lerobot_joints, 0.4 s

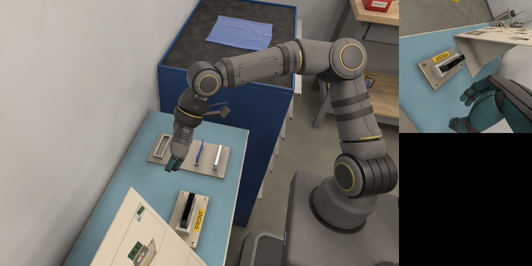R joints 60 45 88 98 -28 57 -73, 495 86 111, 33 -17 -93, -7 98 -20, 32, tips 13 17 105, 17 62 106, 4 62 105. Torso joints 467. Camera 324 492 662, 18 -67 -72, -95 -31 4
{"j1.pos": 59.6, "j2.pos": 44.6, "j3.pos": 88.2, "j4.pos": 97.9, "j5.pos": -28.0, "j6.pos": 57.3, "j7.pos": -73.0, "grip.pos": 40, "thumb_x.pos": 12.8, "thumb_y.pos": 16.7, "thumb_z.pos": 104.8, "index_x.pos": 17.4, "index_y.pos": 61.5, "index_z.pos": 105.7, "middle_x.pos": 3.8, "middle_y.pos": 61.5, "middle_z.pos": 105.2, "t1.pos": 467.5}

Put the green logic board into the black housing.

{"j1.pos": 70.7, "j2.pos": 27.3, "j3.pos": 86.1, "j4.pos": 110.2, "j5.pos": -26.6, "j6.pos": 34.7, "j7.pos": -46.3, "grip.pos": 40, "thumb_x.pos": 12.8, "thumb_y.pos": 16.3, "thumb_z.pos": 104.7, "index_x.pos": 17.4, "index_y.pos": 61.5, "index_z.pos": 105.8, "middle_x.pos": 3.8, "middle_y.pos": 61.6, "middle_z.pos": 105.2, "t1.pos": 467.4}
